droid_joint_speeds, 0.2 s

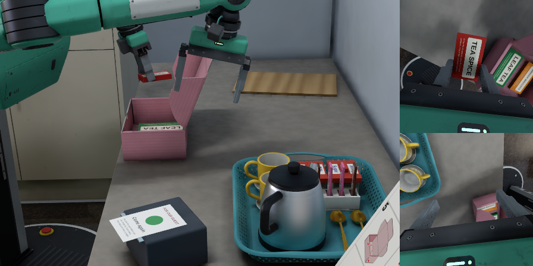R joints 108 17 -102 57 -69 107 -75, 701 -155 1012, -22 -10 -97, -89 -40 24, 110. L joints 117 37 -108 141 91 -82 146, 391 146 915, 24 12 -96, 70 -71 9, 49. Torso joints 512. Base. Camera 1208 -1266 1460, -39 83 -41, 91 42 -3

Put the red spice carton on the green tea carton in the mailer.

[0.00, 0.00, 0.00, 0.01, 0.00, 0.00, 0.00, 0.00, -0.04, -0.60, 0.08, -0.35, 0.11, 0.07, -0.40, 0.59, 0.001, 0.000, 0.000, 0.00]
